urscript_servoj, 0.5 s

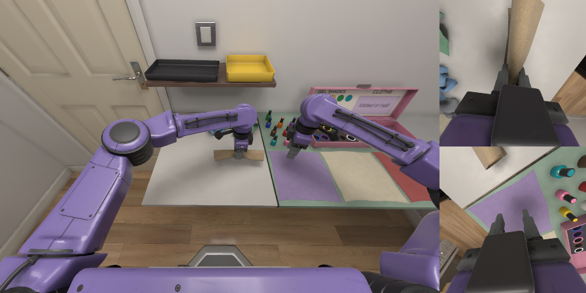R joints 99 63 85 105 -49 -112 8, 496 -291 122, 0 0 -100, 94 -34 0, 41. L joints 99 -2 76 67 -47 -96 3, 518 -83 75, 0 0 -100, -100 4 0, 22. Torso joints 658. Base. Head 0 50. Camera 127 -1 590, 64 0 -77, 0 -100 0
servoj([1.7294, 1.0999, 1.4870, 1.8296, -0.8471, -1.9618, 0.1436]) # right
rq_move(144) # right
servoj([1.7246, -0.0282, 1.3262, 1.1612, -0.8160, -1.6826, 0.0540]) # left
rq_move(196) # left
set_torso([0.658])
set_base([0.000, 0.000, 0.0000])
set_head([-0.0015, 0.8715])

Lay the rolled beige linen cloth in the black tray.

servoj([1.7303, 1.0998, 1.4871, 1.8298, -0.8464, -1.9626, 0.1444]) # right
servoj([1.7575, -0.0258, 1.3431, 1.1618, -0.7779, -1.7206, 0.0689]) # left
rq_move(204) # left
set_base([0.000, 0.000, 0.0006])
